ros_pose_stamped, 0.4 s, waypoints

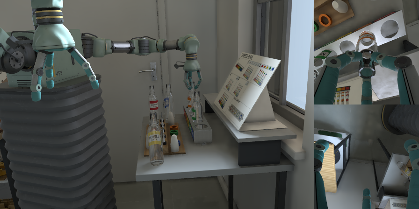R 378 -357 400, 0 0 -100, 0 100 0, 142, tips 0 -82 147, 71 41 147, -71 41 147. L 499 538 209, 0 0 -100, -45 89 0, 21, tips 0 19 146, 16 -9 147, -16 -9 146. Base. Camera 828 -875 516, -35 90 -27, 94 34 -7
right_pose: {position: {x: 0.3778, y: -0.3572, z: 0.4003}, orientation: {x: 0.000, y: -1.000, z: -0.001, w: 0.001}}
right_gripper: {position: 0.1421}
right_thumb: {thumb_x: 0.0000, thumb_y: -0.0818, thumb_z: 0.1467}
right_index: {index_x: 0.0707, index_y: 0.0408, index_z: 0.1467}
right_middle: {middle_x: -0.0707, middle_y: 0.0408, middle_z: 0.1467}
left_pose: {position: {x: 0.4986, y: 0.5382, z: 0.2086}, orientation: {x: 0.230, y: -0.973, z: 0.000, w: 0.002}}
left_gripper: {position: 0.0211}
left_thumb: {thumb_x: 0.0000, thumb_y: 0.0189, thumb_z: 0.1465}
left_index: {index_x: 0.0158, index_y: -0.0089, index_z: 0.1468}
left_middle: {middle_x: -0.0165, middle_y: -0.0087, middle_z: 0.1461}
base: {forward: 0.0000, left: 0.0000, turn_left: 0.000}

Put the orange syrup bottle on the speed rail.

right_pose: {position: {x: 0.3775, y: -0.3580, z: 0.4001}, orientation: {x: 0.000, y: -1.000, z: -0.001, w: 0.000}}
left_pose: {position: {x: 0.4988, y: 0.5383, z: 0.1934}, orientation: {x: 0.230, y: -0.973, z: 0.001, w: 0.001}}
left_gripper: {position: 0.0071}
left_thumb: {thumb_x: 0.0000, thumb_y: 0.0060, thumb_z: 0.1406}
left_index: {index_x: -0.0009, index_y: 0.0009, index_z: 0.1378}
left_middle: {middle_x: -0.0022, middle_y: 0.0008, middle_z: 0.1381}
base: {forward: 0.0000, left: -0.0001, turn_left: 0.000}
